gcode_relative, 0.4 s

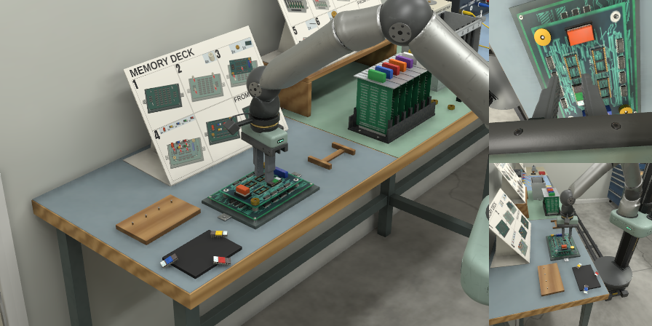R 615 37 79, 1 0 -100, 88 -48 0, 25. Base. Camera -7 1537 1004, 36 -80 -48, -92 -40 -2

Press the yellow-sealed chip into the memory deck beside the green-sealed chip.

G91 G1 X19.3 Y98.3 Z0.7 A0.0 B0.0 C-22.7 S25.5
